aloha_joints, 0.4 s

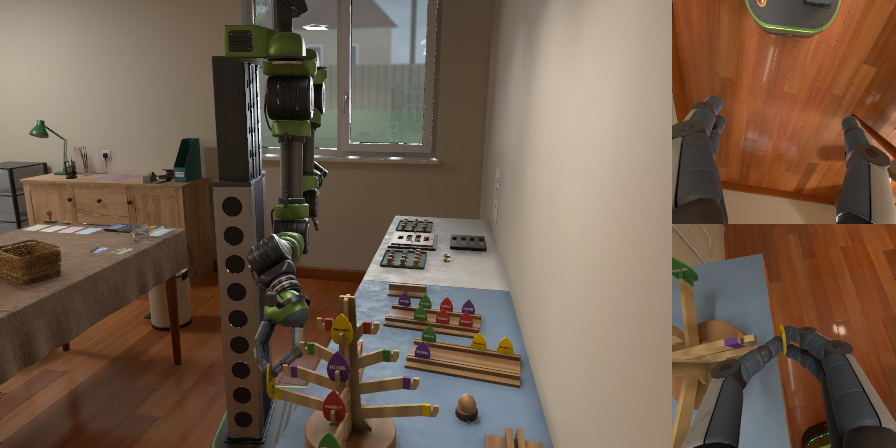R joints 90 0 104 33 -62 85, 108 -759 909, -18 -62 -77, -96 26 1, 0, tips 0 -7 144, 12 6 146, -12 6 146. L joints 88 -27 133 -41 -103 -99, 16 422 887, 0 0 -100, -100 0 0, 126, tips 0 75 145, 12 -74 147, -12 -74 147. Torso joints 665. Base. Camera 273 -1616 1404, -5 97 -24, 100 5 0
[1.537, -0.476, 2.314, -0.721, -1.796, -1.720, 1.00, 0.000, 0.075, 0.145, 0.012, -0.074, 0.147, -0.012, -0.074, 0.147, 1.573, 0.007, 1.815, 0.583, -1.077, 1.491, 0.00, 0.000, -0.007, 0.144, 0.012, 0.006, 0.146, -0.012, 0.006, 0.146, 0.665, 0.000, 0.000, 0.000]

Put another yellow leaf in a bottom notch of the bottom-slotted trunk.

[1.536, -0.477, 2.314, -0.721, -1.797, -1.720, 1.00, 0.000, 0.075, 0.145, 0.012, -0.074, 0.147, -0.012, -0.074, 0.147, 1.562, 0.009, 1.789, 0.571, -1.058, 1.487, 0.00, 0.000, 0.021, 0.126, 0.012, -0.019, 0.131, -0.012, -0.019, 0.131, 0.665, 0.000, 0.000, 0.000]
